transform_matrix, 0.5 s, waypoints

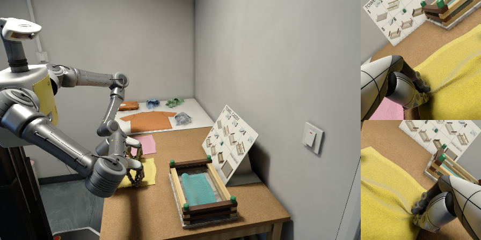R 457 -59 22, 2 0 -100, 100 0 2, 1, tips 16 35 135, 28 50 134, 7 56 136, -11 51 132. L 461 141 20, 2 0 -100, -100 0 -2, 0, tips 17 -40 135, 29 -55 136, 7 -58 137, -11 -52 131. Base. Camera 492 -1099 771, 17 90 -39, 98 -20 -2
right matrix: 0.004 1.000 0.017 0.457 1.000 -0.004 0.002 -0.059 0.002 0.017 -1.000 0.022; gripper: 0.001; thumb: 0.016 0.035 0.135; index: 0.028 0.050 0.134; middle: 0.007 0.056 0.136; ring: -0.011 0.051 0.132
left matrix: 0.000 -1.000 0.015 0.461 -1.000 0.001 0.004 0.141 -0.004 -0.015 -1.000 0.020; gripper: 0.000; thumb: 0.017 -0.040 0.135; index: 0.029 -0.055 0.136; middle: 0.007 -0.058 0.137; ring: -0.011 -0.052 0.131
base: 0.000 0.000 0.000

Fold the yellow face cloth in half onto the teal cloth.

right matrix: 0.005 1.000 0.010 0.460 1.000 -0.005 -0.007 -0.061 -0.006 0.011 -1.000 0.036; gripper: 0.000; thumb: 0.019 0.061 0.126; index: 0.022 0.041 0.130; middle: 0.006 0.046 0.131
left matrix: -0.001 -1.000 0.007 0.458 -1.000 0.001 0.003 0.141 -0.003 -0.007 -1.000 0.036; thumb: 0.020 -0.065 0.125; index: 0.021 -0.039 0.129; middle: 0.006 -0.048 0.132
